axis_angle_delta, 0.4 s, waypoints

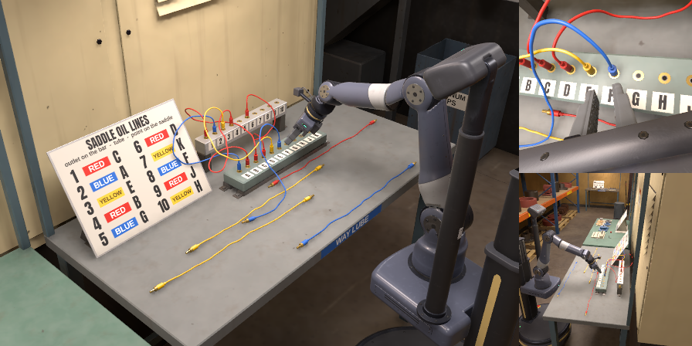R 605 117 963, 48 33 -81, 55 -83 -1, 20. Base. Camera -729 1206 1937, 68 -49 -54, -59 -81 0

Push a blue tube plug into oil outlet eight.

position: -4.1 3.1 1.2; rotation: -0.43 0.78 -0.45 23.3; gripper: 2.4
base: 0.0 0.0 0.0
